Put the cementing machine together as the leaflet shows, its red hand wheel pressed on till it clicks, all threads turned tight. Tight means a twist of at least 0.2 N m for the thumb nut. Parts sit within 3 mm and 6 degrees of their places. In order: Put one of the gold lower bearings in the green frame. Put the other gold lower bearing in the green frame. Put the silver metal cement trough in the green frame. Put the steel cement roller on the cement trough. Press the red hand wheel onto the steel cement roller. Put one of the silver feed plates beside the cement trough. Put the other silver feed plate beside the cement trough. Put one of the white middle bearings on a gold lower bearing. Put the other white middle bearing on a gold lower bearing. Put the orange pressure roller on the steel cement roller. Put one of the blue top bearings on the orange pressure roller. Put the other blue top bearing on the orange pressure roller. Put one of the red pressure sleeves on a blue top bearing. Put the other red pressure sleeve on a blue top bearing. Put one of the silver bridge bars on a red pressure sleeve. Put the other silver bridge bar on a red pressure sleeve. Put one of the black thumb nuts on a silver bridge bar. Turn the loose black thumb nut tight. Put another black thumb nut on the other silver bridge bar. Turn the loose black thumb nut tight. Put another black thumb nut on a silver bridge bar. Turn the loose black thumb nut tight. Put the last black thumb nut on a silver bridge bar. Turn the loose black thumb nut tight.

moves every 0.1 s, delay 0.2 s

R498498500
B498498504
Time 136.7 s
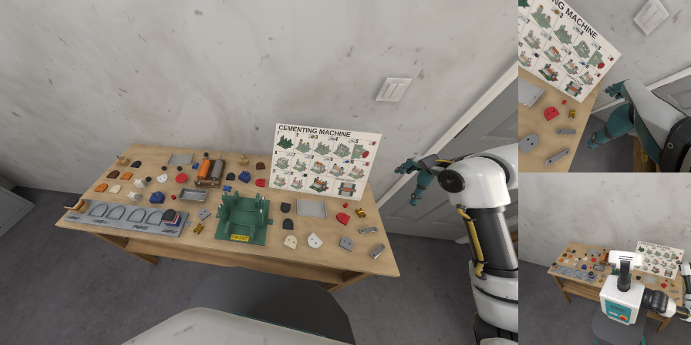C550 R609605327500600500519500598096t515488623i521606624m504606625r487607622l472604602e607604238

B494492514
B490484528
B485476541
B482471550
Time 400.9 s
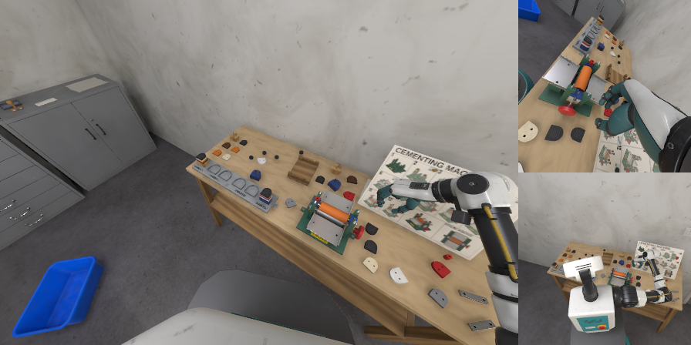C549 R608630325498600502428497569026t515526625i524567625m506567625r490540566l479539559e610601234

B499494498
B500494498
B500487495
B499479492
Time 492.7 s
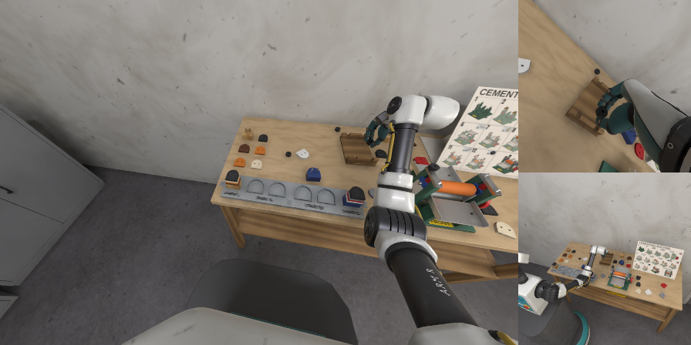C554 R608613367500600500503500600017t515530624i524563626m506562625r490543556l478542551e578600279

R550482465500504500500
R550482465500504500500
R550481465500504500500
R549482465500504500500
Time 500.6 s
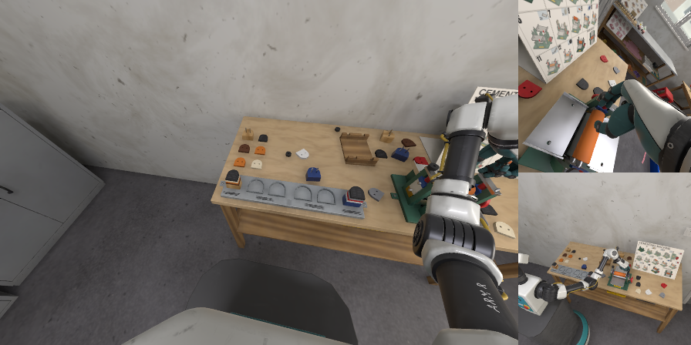C553 R660604329501600499599499483031t514521624i523567625m505566623r490540566l478539559e592590277

R514503500t501500500m501511504
R510502490m501512504
R505500481m500511503
R500498474m499508502
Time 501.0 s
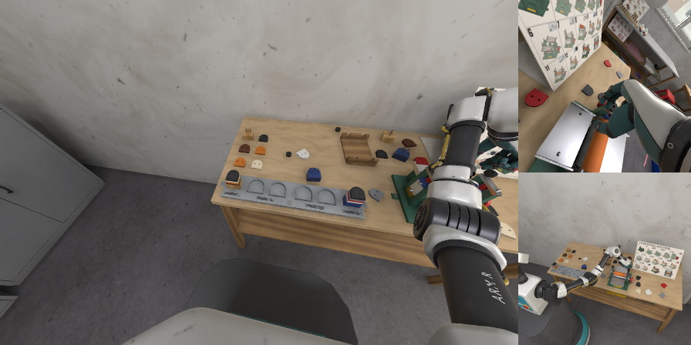C554 R665605333500600499599500484035t515521624i523572625m507570625r490540566l478539559e593586278

R496499470m498503501
R492498474m498496500
R489498480m499495499
R487499488i498491500m499494499
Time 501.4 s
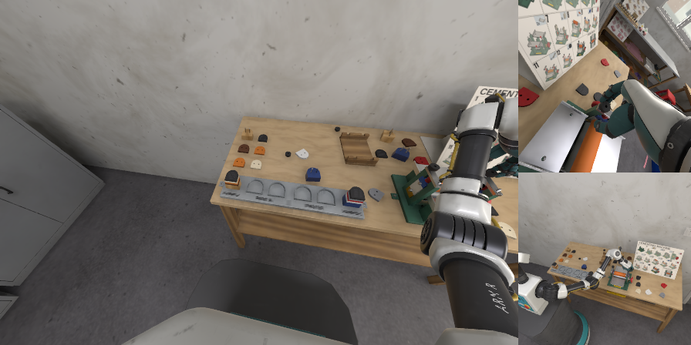C554 R665605325501600500599499484043t515521624i525579626m507580627r490540566l478539559e595593270

R486498499i499491500m500495499
R487499508i500492499m500497499
R490498517
R495499523
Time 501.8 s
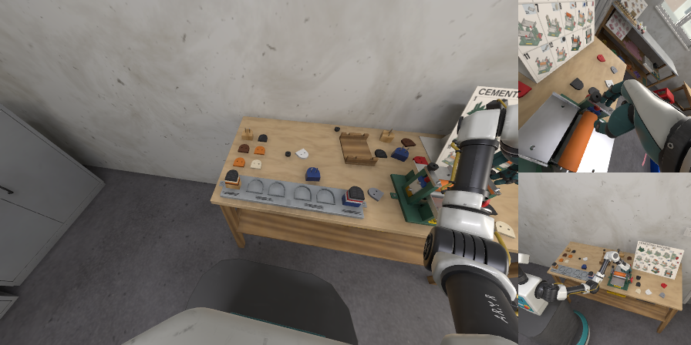C553 R661605322501600500599499484037t515521624i523573626m506573626r490540566l478539559e595595269

R501499526
R507500522i501505501
R513501518i501505501m501505502
R516502511m502509503
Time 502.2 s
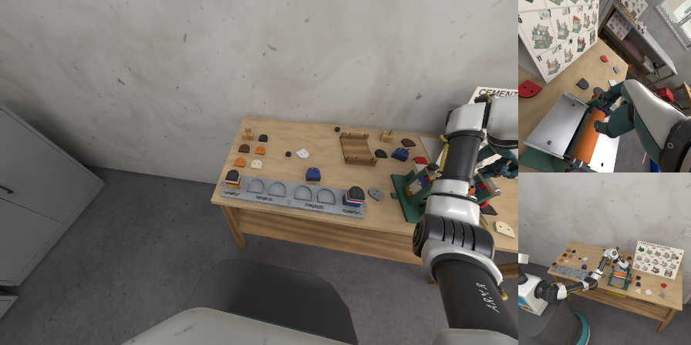C553 R660604329501600499599499483031t515521624i523567625m505566623r490540566l478539559e592590277

R514503500m502511504
R510502490i500501500m502513504
R505500480m501512503
R501498474m500509502
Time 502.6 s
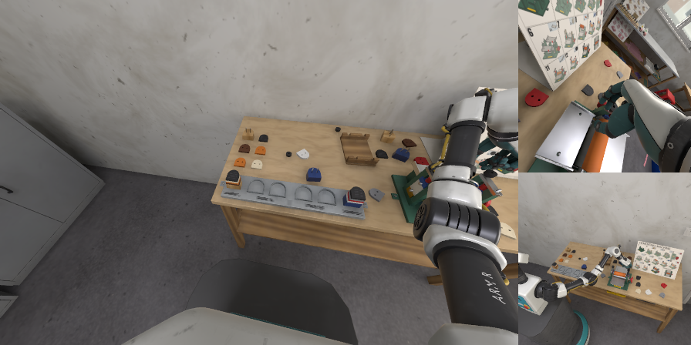C554 R665605333500600499599499484034t515521624i524571625m507569624r490540566l478539559e593586278

R496499470m498504501
R492498474m498497500
R489498480m498495499
R487499488i497491499m499494499
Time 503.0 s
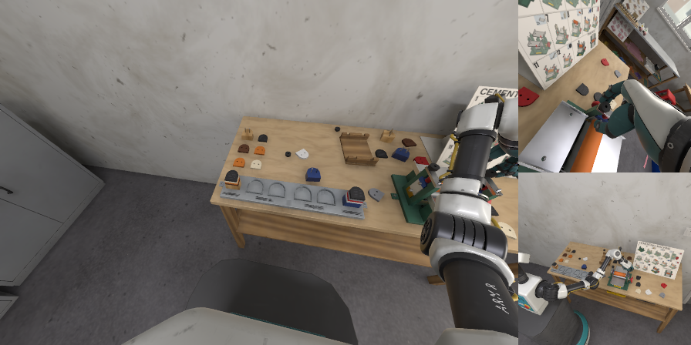C554 R665605325501600500599499484044t515521624i526579626m508580627r490540566l478539559e595593269

R486498499i498490499m499494499
R487499508i498490499m500496499
R490498517
R495499522
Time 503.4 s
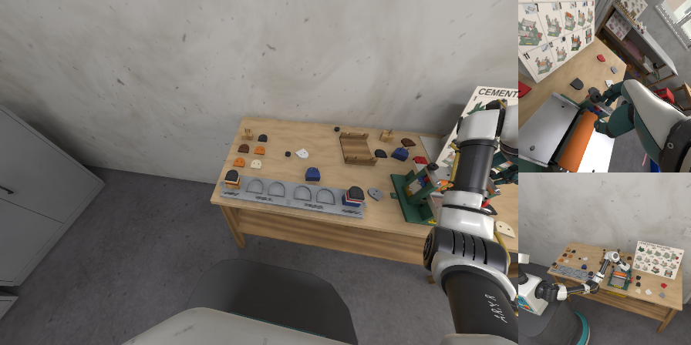C553 R661605322501600500599499484037t515521624i523573625m506573626r490540566l478539559e595595269

R501499525
R507500522i502504501
R513500519i502505501m501505502
R515502511i501504501m502509503
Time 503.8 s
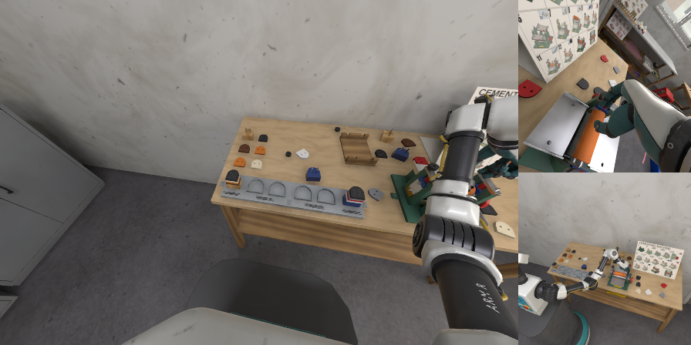C553 R660605329501600499599499483031t515521624i522567625m505566623r490540566l478539559e592590277

R514503500i501503500m502511503
R510502490i500502500m502513504
R505500480m501513504
R501498474
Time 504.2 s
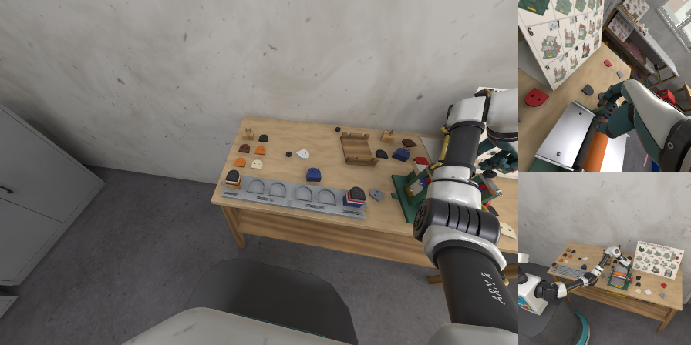C554 R665605333500600499599500484034t515521624i524571625m507568624r490540566l478539559e593586278

R497499470m497504501
R495498477m497496499
R503499491m498495498
R511500505500496501500i498492499m499494498
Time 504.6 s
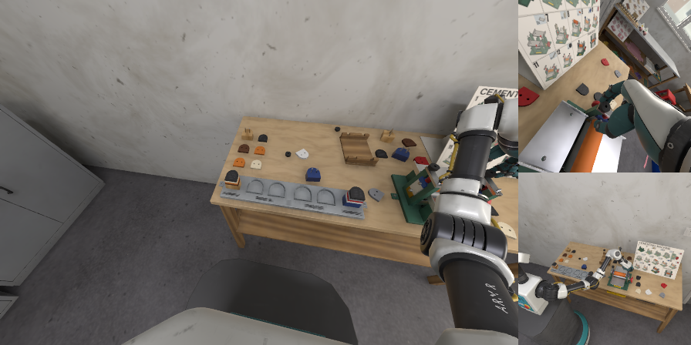C554 R665605325501600500599499484043t515521624i525578626m507580627r490540566l478539559e595592270

R512500509500476501500i499493499m500495499
R506499504500456500500i499495499
R502498498500443499500i500499500m500498500
R499497497501439499500i500502500m500499500
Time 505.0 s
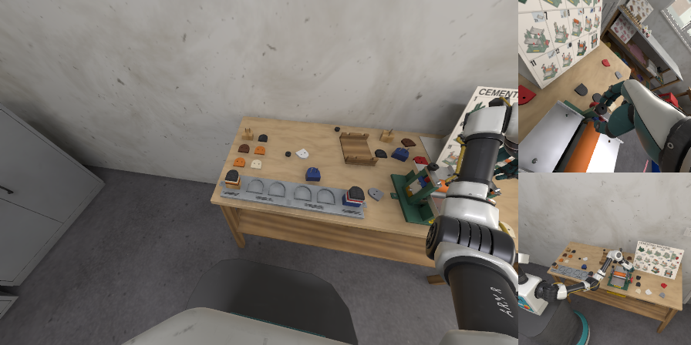C554 R669606326499600500600501502037t515521624i523571625m506574625r490540566l478539559e600592265

R498497498501438500500
R498497499501440500500
R498496500501444500500
R498497500501448500500
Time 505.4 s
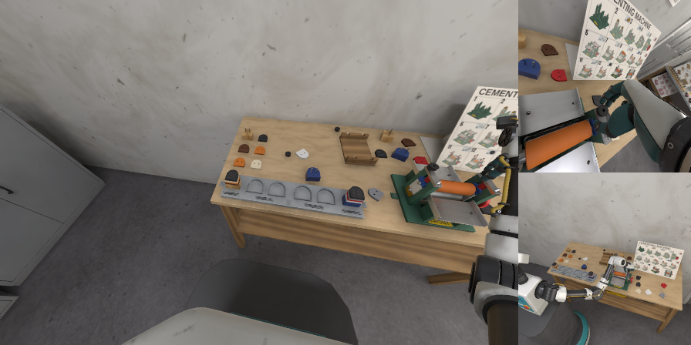C553 R669606326500600499569501573036t515521624i523572625m506572625r490540566l478539559e611590248

R499496500501455501500
R499497499501463501500
R499497499501468500500
R499498498500470500500
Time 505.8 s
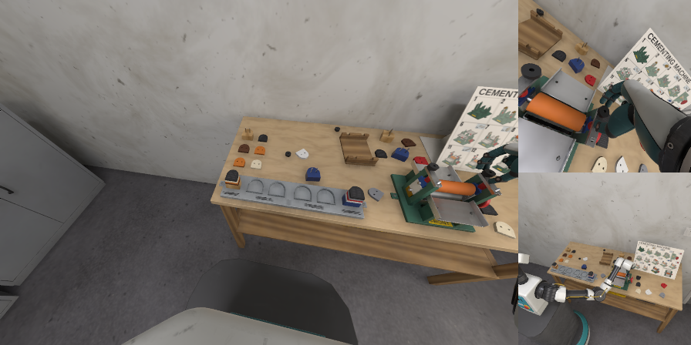C553 R669606326500600499510501599036t515521624i523572625m506572625r490540566l478539559e614581251

R498497499500476500500
R496497499500487500500
hold
R498498497
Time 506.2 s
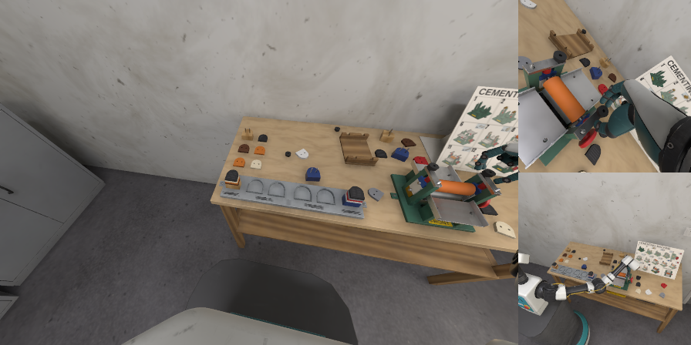C554 R669606326499600500475500597036t515521624i523572625m506572625r490540566l478539559e613571261

R498498498
hold
hold
R497498499
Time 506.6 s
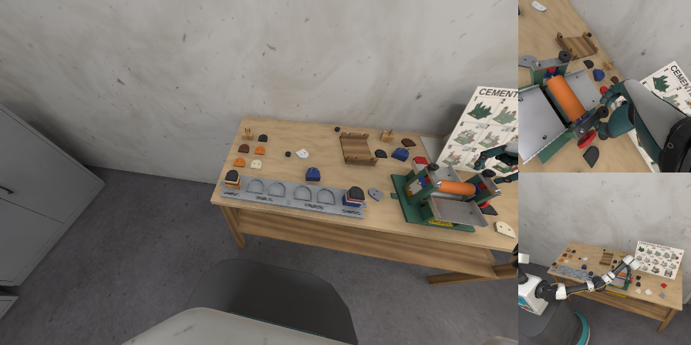C554 R669606326500600500474500596036t515521624i523572625m506572625r490540566l478539559e613572261

R496498499
hold
hold
hold
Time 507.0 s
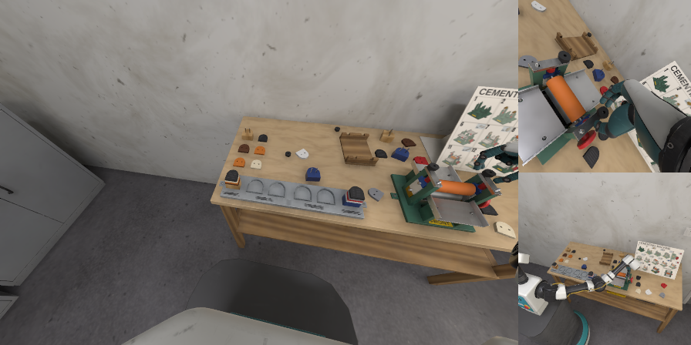C554 R669606326500600500474500596036t515521624i523572625m506572625r490540566l478539559e613572260

R498498498t500512500i500490500m500489500
hold
Rt500505500i500495501m500496500
R498498498500502500500t500506498i500500499m500499498r500500499
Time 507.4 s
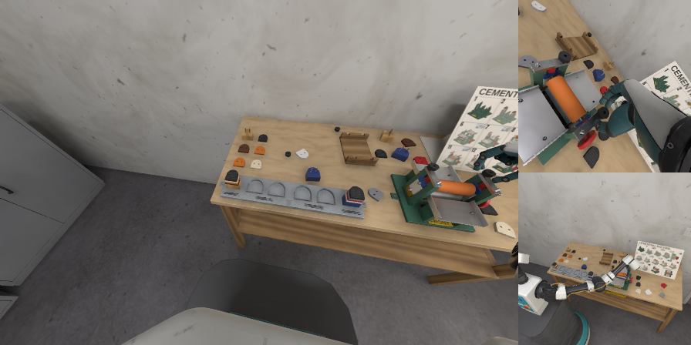C554 R669606326500600500474500596022t515528625i523565625m506565626r490540566l478539559e613572260

R498499499500511500500t501515494i499496498m500494496r500500497l501500498
R498499499500522499500t502525491i499490496m499489495
R497498499500530499500t502524491r500500497l501500497
R497497500501535500500t502524491i499490497m499489496r500500497
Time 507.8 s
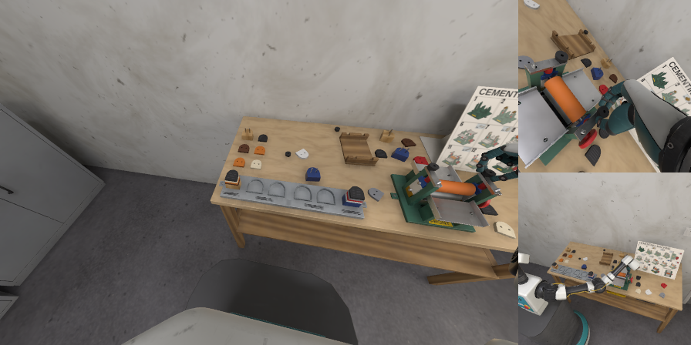C554 R669607326500600499487501599019t515531623i523564624m506564624r490540564l479539558e613577255

R497497501501539500500t502520493i499491498l501500498
R498497501501541500500t503523492i498490497m500488496r500500497l500500498
R498498501501541500500i498491497l500500498
R498498500500541500500t503525491i498490497m500487495r500501497l500500498
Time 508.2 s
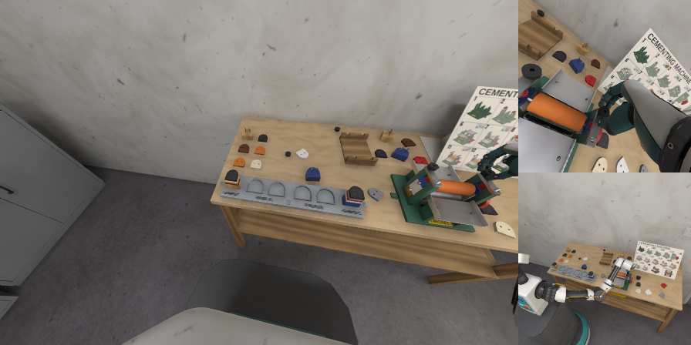C553 R668606326500600500536500593017t515531624i524562624m506564624r490540561l479539555e613587246

R499498500500542500500r500501497l500501498
R499498500500542500500
R499498500500542500500
R499498499499542500500m500486495r500501498l500501498
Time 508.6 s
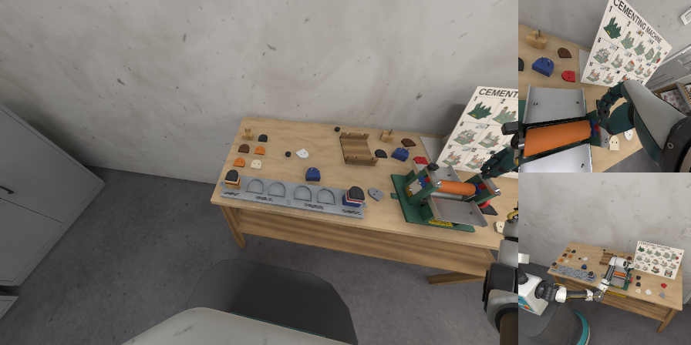C554 R669606327500600501579500561016t514532624i523562625m506564625r490541558l478540553e608593252

R499498499499542500500
R499498499499541500500
R499498499499542500500t504523492i499491497m499487495r499502499
R499498498499542500500l500501500
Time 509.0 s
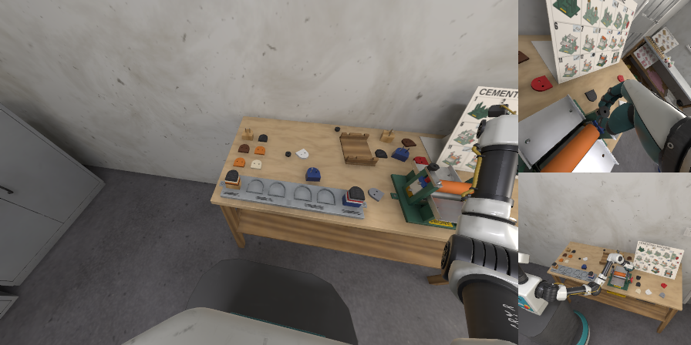C554 R669606327500600501599500511017t514532624i523562625m507564625r490542556l478541551e599593266

R499498498499540500500t503521493i499492497m499488495
R499498498500535500500t502517495i499494498m499490496
R499498498500531500500
R498498498500524500500
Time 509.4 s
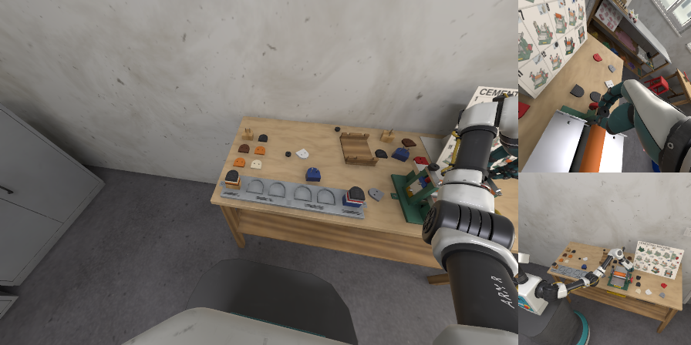C554 R669606327500600500591500459017t515531624i524562625m506564625r489543556l478542551e594581279

hold
R498498498500504500500t502520493i498492498m500489496
Rt503522492i498491497m500487495
Rt503525490i498489496m500486494
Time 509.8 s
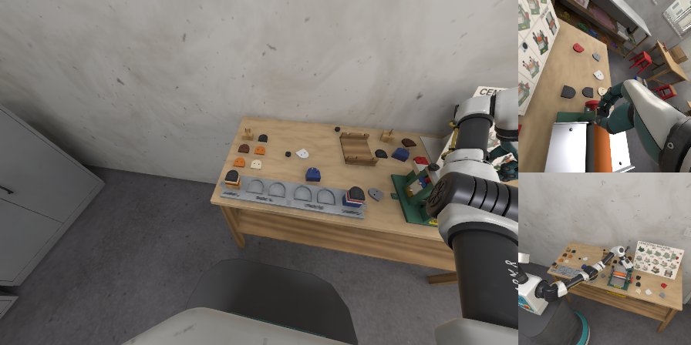C554 R669606327500600500580500441017t515531624i524562625m506564625r489543556l478542551e592572284

Rt502520493i499491497m499489496
Rt501508498i500497499m499496499
Rt500499500i500501500m500501500
Rt500497500i500503500m500503500
Rt500495500i499505500m500505500
Rt500492500i500509501m500507500r500499502l500500502
Ri500506501m500505500r500498506l501498505
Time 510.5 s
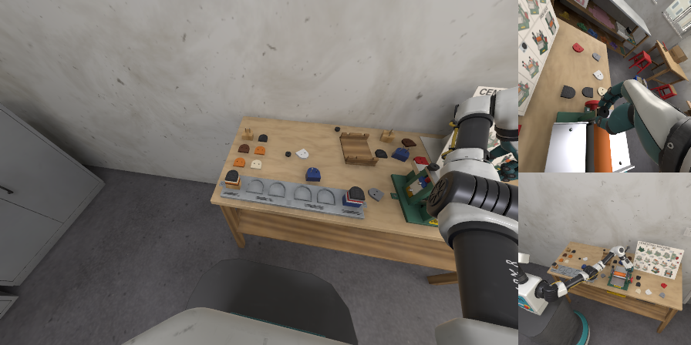C554 R670606327500600500580500441022t516529624i524564625m506566625r489543556l478542551e592572285

Rt500496500m500502500r500498504l501497506
Rr500499507l501498503
R496497498r500499505l500500502
R495496497500499500500l500500502
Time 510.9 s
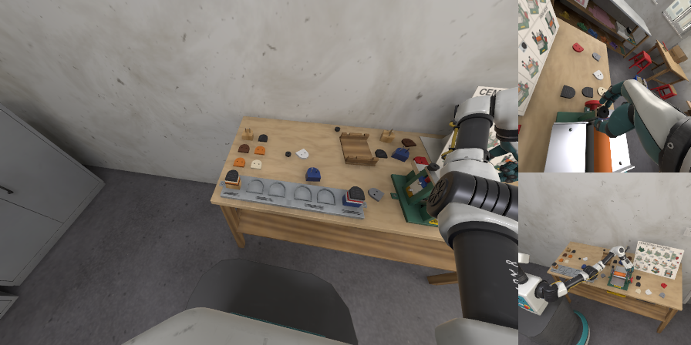C554 R670606327500600500580500441035t515522624i524571626m506572625r490541561l478540556e592572285

R496497498500490500500
R498498498500478500500r500500501
R498498498500470500500l501500501
R498498498500463500500l501500501
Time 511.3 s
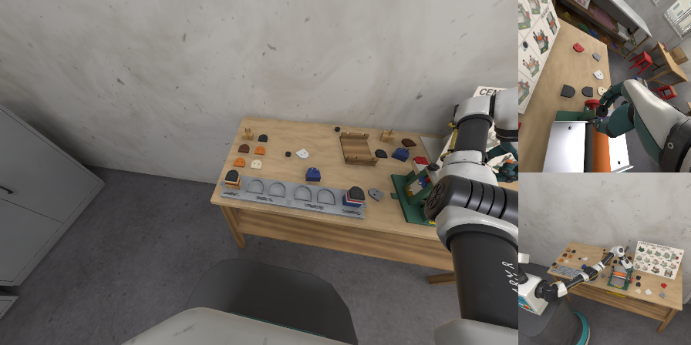C554 R669606326500600500585500447035t515522624i524571626m506571625r490540565l478540558e593579281

R498497498500456500500
R499498499500450500500
R499497499500448500500
R499498499500447500500
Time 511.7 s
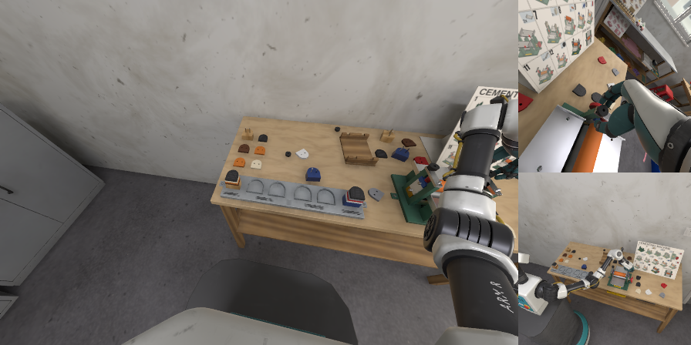C554 R669606326500600499600500496035t515522624i524571626m506571625r490540566l479540559e598592268

R498498499501447500500
R498498500501448501500
R499497500501448501500
R499497500501459501500
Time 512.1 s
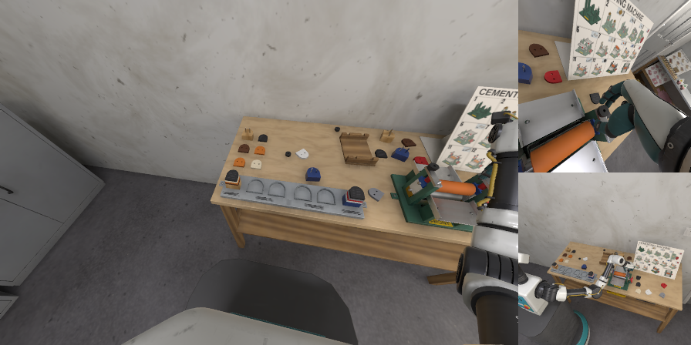C554 R668606326501600499579500561035t515522624i524571626m506571625r490540566l479540559e608592250

R500497499
R499497499501494501500
hold
R499498499501500500500
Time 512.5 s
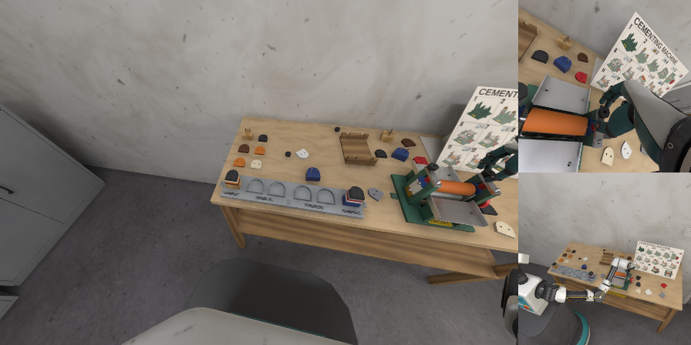C553 R668606327500600499545500589035t515522624i524571626m506571625r490540566l479540559e613588246

hold
hold
R500498498
R500497497500501500500
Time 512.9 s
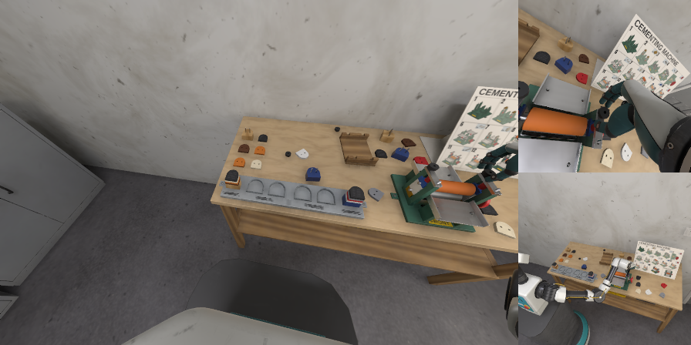C554 R668606327500600500544500590035t515522624i524571626m506571625r490540566l479540559e613588246

hold
hold
hold
hold
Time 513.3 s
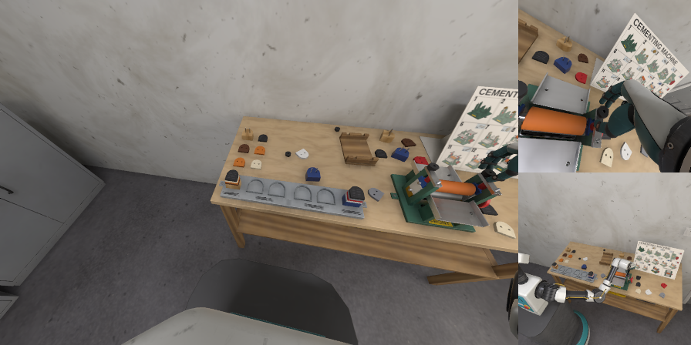C554 R669606326500600500545500589035t515522624i524571626m506571625r490540566l479540559e613588245

hold
R499498499
R500498499
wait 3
R498499499t500511500i500494500m500490500
hold
Rt500505500i500493500m500494500
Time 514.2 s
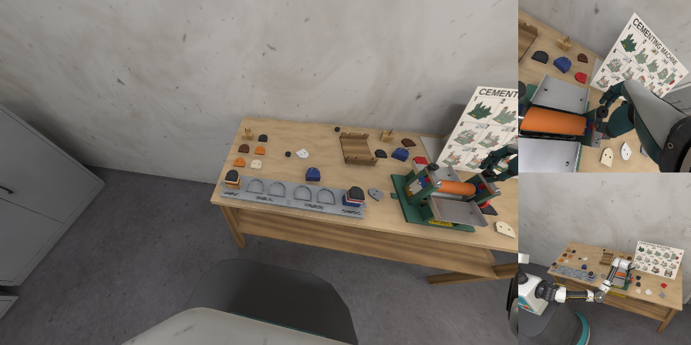C554 R669606326500600500545500589034t515522624i524571626m506571626r490540566l479540559e613587245

R499498499500502500500t500501500i500494500
R499498500500514500500t500509497i499495498m500494497r500500499
R499498500500527500500t502519494i499492497m500489496r500500497l500500498
R498498500500535500500t502519494
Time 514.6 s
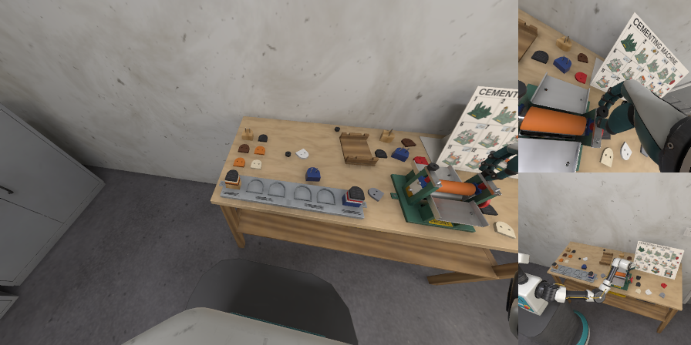C554 R669606326500600500547500588021t515529625i524564626m506565626r490540566l479540559e612588246

R499498500500537500500t503520493i499492497m499490496r500500497l501500497
R499498500500538500500t503522492i498491497m499489495r500500497l501501498
R499497500499538499500t504525491i498490497m499488495l501501498
R500497500499538499500t505526490m499487494r500500497l500500498
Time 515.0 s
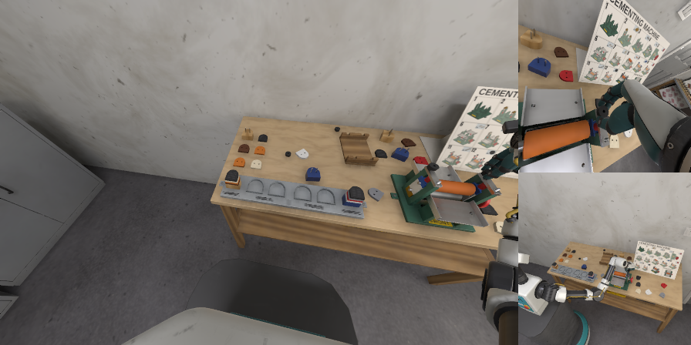C553 R669606326499600500581500559018t514530624i524563625m506563625r490540563l479540556e606593254

R500497499499538499500l500500498
R500497499500538500500r500501497l500500498
R500497498500538500500
R500497498500538499500r500501498l500501498
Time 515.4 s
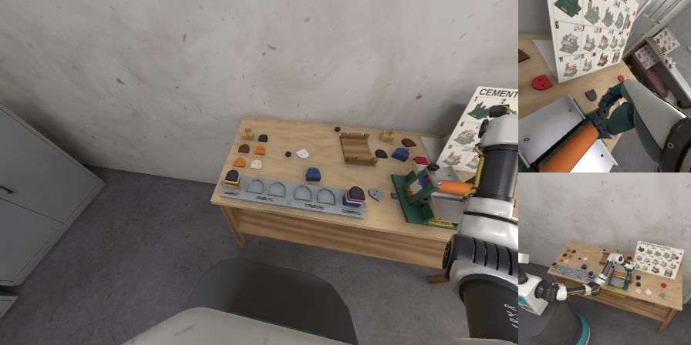C554 R669606326500600500599500513017t514531624i523561625m506563625r490540560l478540554e599592267

R500497497499536499500
R499497497499527499500t507524491i499493498r500501498
R499497497499518500500
R499497496500511500500t508523492i499495498r500501499
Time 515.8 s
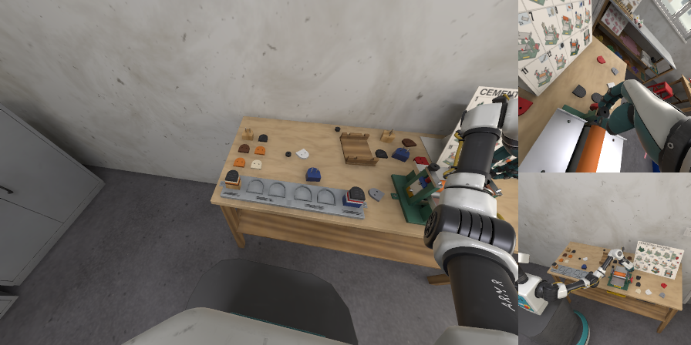C554 R670606326500600500594500466016t512531624i523560624m506564625r490541557l478541552e594582278

R499497496500509500500t509522492m500487494r500501499
R499497496500510500500t509521492i499496498
R499497497500510500500t509521493m500487495
R499497497500510500500t509522492
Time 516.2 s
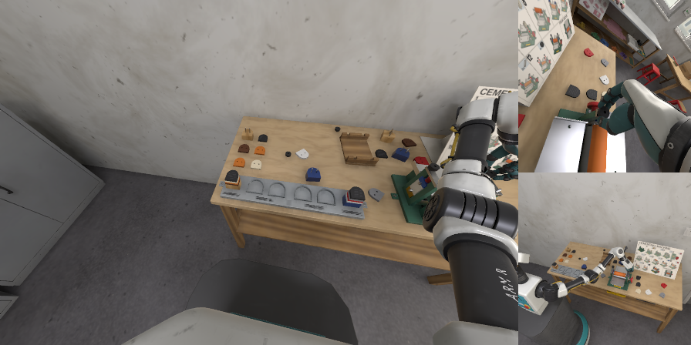C554 R670606326500600500588500452016t512531624i524560624m506564625r490542556l478541551e593577282

R499497497500509500500t510524491i498495498m498486494
R499497497500507500500
hold
Rt511525491i498494498m500486494
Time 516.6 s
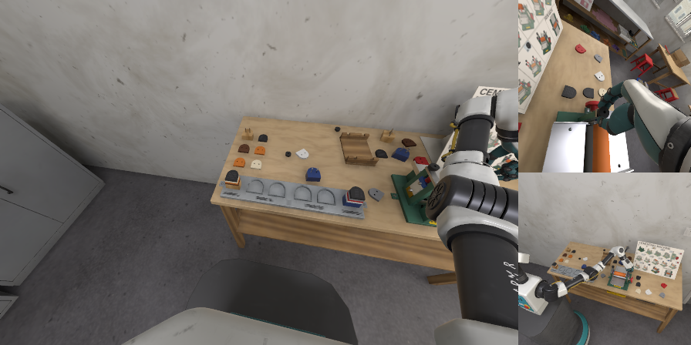C554 R670606326500600500581500442016t512531624i524560624m506564625r490543556l478541551e592571284

Rt511525490
Ri498493498
R498498498500500500500t512526490
hold
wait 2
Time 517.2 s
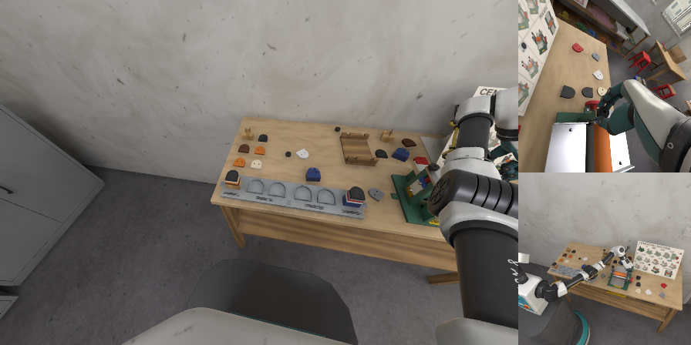C554 R670606327500600499580500440016t512532624i524561624m505564625r490543556l478541551e592571285

R498498498500500500500
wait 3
Rt511522492i498493498m500487495
Rt505509498i499497499m500494498
Rt500499500i500501500m500501500
Rt500497500i500503500m500503500
Rt500496500i500505500m500504500
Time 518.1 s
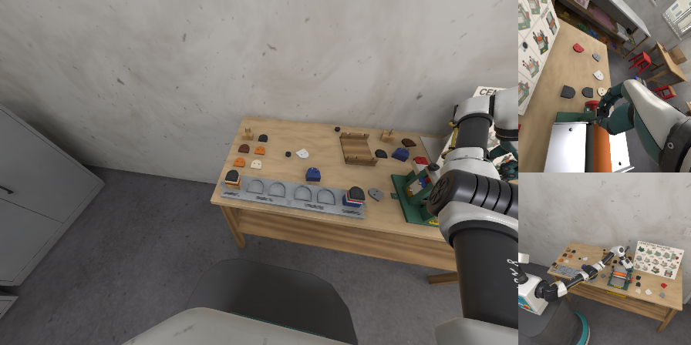C554 R670606327500600499581500441017t513531624i524561625m505564626r490543556l478541551e592571285

Rt502492500i500509500m500507499r500500503l500499502
Ri500510500r500499504l501498505
Rt502496501i500506501m501503500r500498507l500499504
Rt501499500i500501500
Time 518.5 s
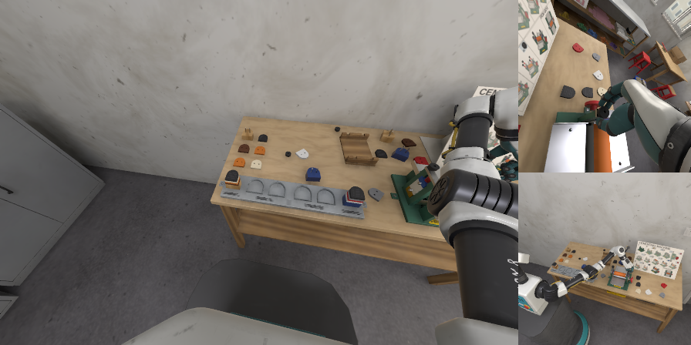C554 R670606327500600499581500441030t513525624i524568625m505570625r490542557l478541552e592571285

R497497498i500499500r500500504l500500502
R497496496i500499500r500500502
R498497496501492500500r500500502
R499497497501480500500l500500502
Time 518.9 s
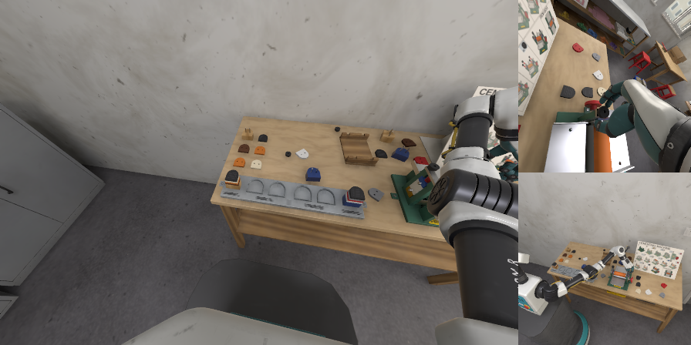C554 R669606327500600499580500441034t515522624i524571625m506572625r490541564l478540556e592572285

R498498497500472500500r500500502
R498498498500465500500
R498498498500458500500l501500501
R498498499500451500500
